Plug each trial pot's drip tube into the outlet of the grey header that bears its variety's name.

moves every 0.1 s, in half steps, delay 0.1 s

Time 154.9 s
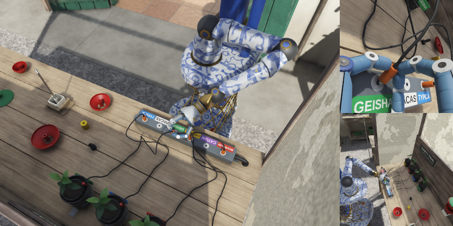C556 R492733381422538451438463569008t500484633i505506632m493508630e610680443

hold
hold
R509500493
R509498491e504496504
R509502489e504494502
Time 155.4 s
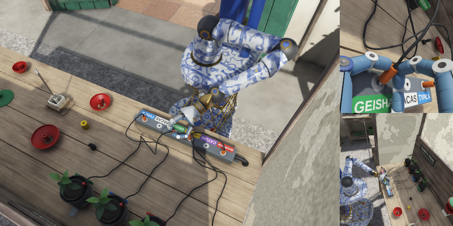C556 R492733381422538451438462569008t500484633i505506632m493508630e610680443

R509506489e500500500
Re502502502
hold
hold
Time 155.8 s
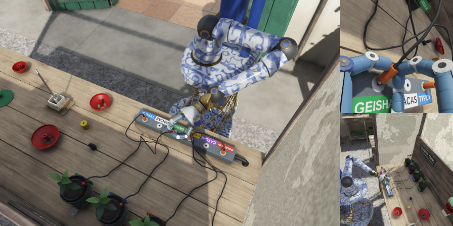C556 R492733381422538450437463569008t500484633i505507632m493508631e609679443

hold
hold
R513502493500506494500
R514502497501508486500e486438493
R516500499501508484500t500510494i491491492m507492494e477418490
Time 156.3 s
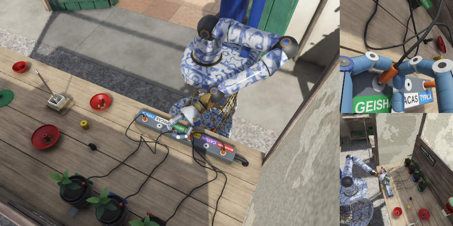C556 R492734381423542451437466570008t500484633i505507632m493508631e607673441

R516500501501510482500
R516500503501510480500
R516502505502508480500
R514502505502506480500i490490492
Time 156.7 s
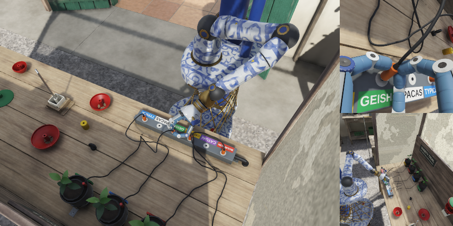C556 R494733382427552456437474573008t500485634i506507632m494509631e600656439

R510504505502506480500
R508506505501506482500
R508506507501506484500
R506506504501504488500
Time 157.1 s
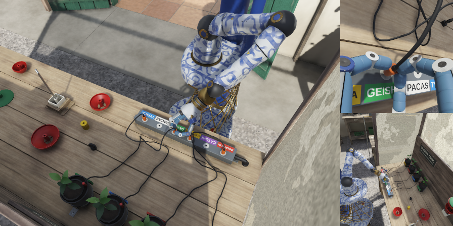C556 R495733384433562460438482576007t500484634i506505631m496509630e592643439

hold
hold
hold
hold
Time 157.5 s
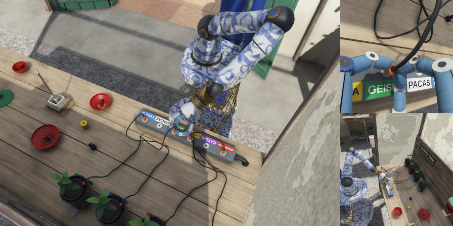C556 R495734384434563460438484577007t500484634i506505631m496509630e591641439

hold
hold
hold
hold
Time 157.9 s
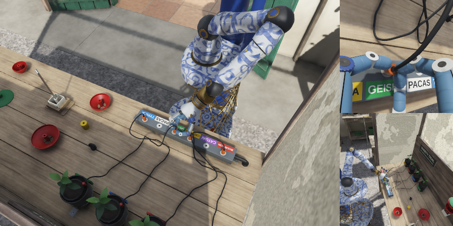C556 R495734384434564460438484577007t500484634i506505631m496509630e591641439

hold
hold
R498506500
R496508502
R494508504
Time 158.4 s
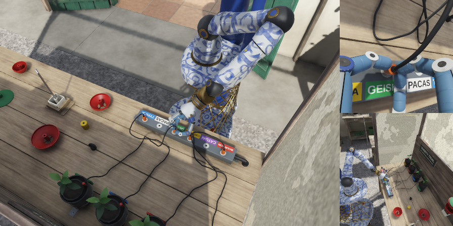C556 R495734384434563460438484577007t500484634i506504631m495509630e590641439

R494508504
hold
hold
hold
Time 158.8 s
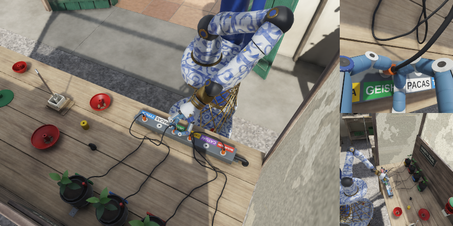C556 R495734384434564460438484577006t500484634i506505631m495508630e590641438

R496508504t500515490i485490489m509489491
R494510506t500516489i483489487m511488489
R493510508i483489486m512488488
R494510506t500516489
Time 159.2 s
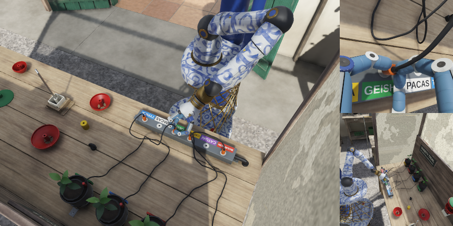C556 R494734385434564460438484577006t500484633i505504631m495508630e589640438

R496514504
R496516504
R496516504
R496516504
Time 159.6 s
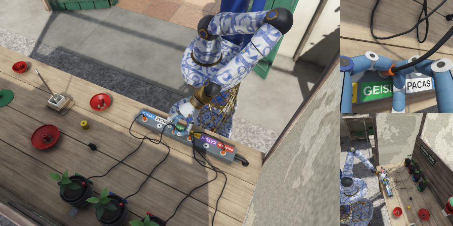C556 R494735385434563459438484577006t500484633i505505631m495508630e589641437

R496518504
R496520506
R496520506
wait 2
R496514506
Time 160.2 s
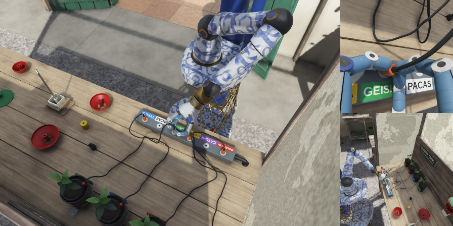C556 R494735385434563459438485577006t500484633i506505630m495508630e589641437

R496506506
R498500506
R498496506
R498496506
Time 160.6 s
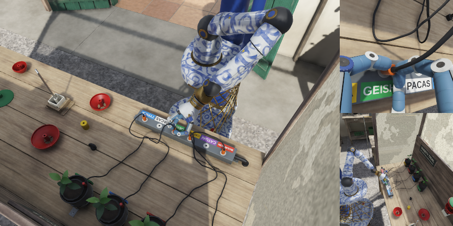C556 R494735385434564460438484577005t500484634i504504631m494508631e589640438

hold
hold
R498498504502500500500t500515490i487491488m511490489
R498496504502500498500t500507494i498497495m502496495
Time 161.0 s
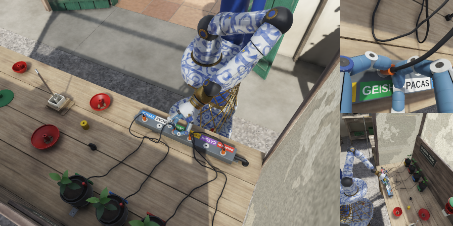C556 R493734385434564460438484576005t500483634i504504631m494508631e589640438

R500494506503498492500t500497498i512505500m490502500
R500492506505496486500t500493499i517508501m486505502
R502490506505496482500t500493499i518508502m485505503
R504488504505496480500i510505502m491503502
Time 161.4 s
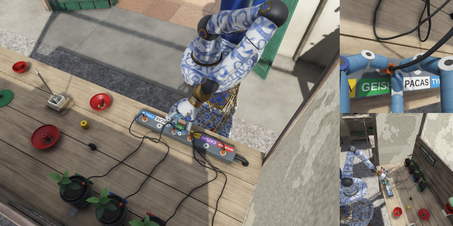C556 R494733386441571461435487575027t500477633i517510632m482511632e579630439

R510478505507494482500t500499500i503502501m497501501
R515466509507494482500
R521448514508494477500t500501500i499500500
R525432518510494471500
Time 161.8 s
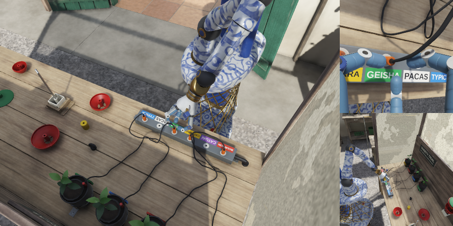C556 R498726388454581463430493571032t500476633i521512633m479512633e563614450

R525412518510492469500
R523400516508492471500
R521400514508492475500
R521408512510494477500
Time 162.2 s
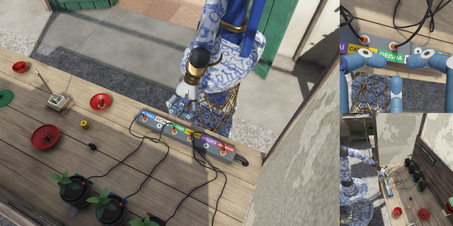C556 R503706391475591466425505566032t500476633i520512633m479512633e541602475

R517428507507496481500
R512452505505496486500
R506476502
R502492502502500498500
